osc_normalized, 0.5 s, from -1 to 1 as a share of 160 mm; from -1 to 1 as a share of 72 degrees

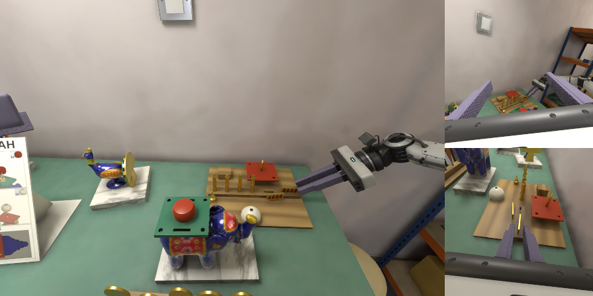R 490 -354 46, 24 79 -57, 96 -29 0, 20. L 379 143 380, 51 -86 -7, -78 -49 38, 128. Base. Camera 156 -22 463, 80 -21 -56, -25 -97 0

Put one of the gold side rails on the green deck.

[0.005, 0.015, -0.029, -0.005, 0.002, 0.001, 1.00, 0.000, 0.000, 0.000, 0.000, 0.000, 0.000, -1.00, 0.000, 0.000, 0.000]
